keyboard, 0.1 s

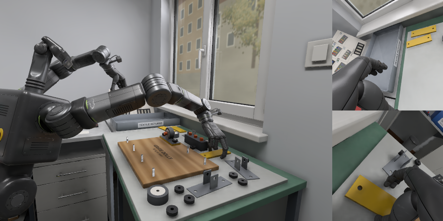R 235 308 763, 0 100 -1, 46 -1 -89, 63, tips 15 7 124, 24 82 125, 6 90 125, -10 40 66, -21 39 60. L -269 57 1016, 0 100 0, -49 0 -87, 96, tips 15 12 123, 21 -106 124, 4 -106 125, -13 -107 122, -28 -104 102. Base. Camera 335, 0 15 99, 100 -2 0

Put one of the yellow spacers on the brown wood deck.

R> x13 thumb 0 8 -1 index -1 -4 -1 middle 0 -2 -1 ring 0 0 -2 little 0 0 -2
